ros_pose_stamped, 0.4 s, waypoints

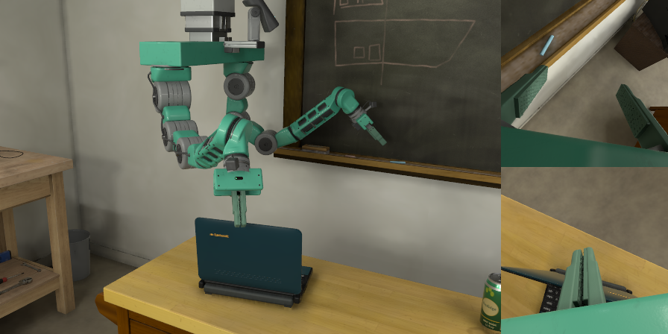R 582 -737 213, 37 -49 -79, -79 -62 2, 2. L 574 434 214, 59 35 -72, 50 -86 0, 104. Base. Camera 1112 -1634 634, -47 84 -26, 87 49 1
right_pose: {position: {x: 0.5820, y: -0.7366, z: 0.2134}, orientation: {x: 0.852, y: -0.410, z: 0.288, w: 0.151}}
right_gripper: {position: 0.0023}
left_pose: {position: {x: 0.5741, y: 0.4342, z: 0.2144}, orientation: {x: -0.896, y: -0.242, z: -0.358, w: 0.098}}
left_gripper: {position: 0.1040}
base: {forward: 0.0000, left: 0.0000, turn_left: 0.000}

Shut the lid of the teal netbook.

right_pose: {position: {x: 0.5820, y: -0.7382, z: 0.1841}, orientation: {x: 0.847, y: -0.420, z: 0.291, w: 0.146}}
right_gripper: {position: 0.0062}
left_pose: {position: {x: 0.5740, y: 0.4344, z: 0.2144}, orientation: {x: -0.897, y: -0.242, z: -0.358, w: 0.099}}
